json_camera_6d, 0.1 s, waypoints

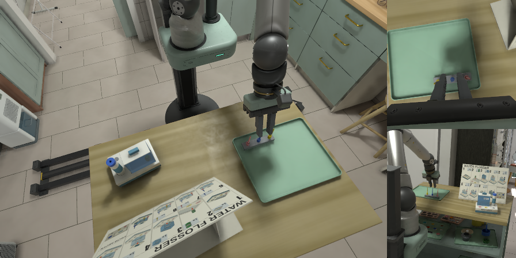R 206 5 584, 15 80 58, -97 24 -8, 20. Base. Camera 605, -5 -51 -86
{"arm": {"position": [0.206, 0.005, 0.584], "rotation": [0.207, 0.548, -0.811, -0.967, 0.242, -0.084], "gripper": 0.020}, "base": [0.000, 0.000, 0.000]}

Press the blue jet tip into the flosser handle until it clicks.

{"arm": {"position": [0.206, 0.012, 0.597], "rotation": [0.205, 0.544, -0.814, -0.967, 0.242, -0.082], "gripper": 0.020}, "base": [0.000, -0.001, 0.000]}
